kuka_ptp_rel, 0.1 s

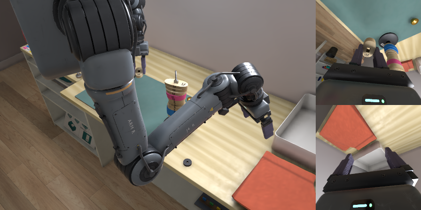R joints -2 6 -15 113 29 -90 -13, 469 -215 287, 34 0 -94, 0 100 0, 94. L joints 57 77 -100 124 -53 -13 16, 242 296 250, -11 -25 -96, 93 -38 0, 33. Torso joints 748. Base. Camera -22 -716 948, 24 72 -65, 93 -37 -7

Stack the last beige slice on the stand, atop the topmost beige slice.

L: PTP_REL {A1 0.41, A2 -0.47, A3 0.96, A4 1.40, A5 -0.43, A6 -0.92, A7 5.89}
L: GRIP(0.0)
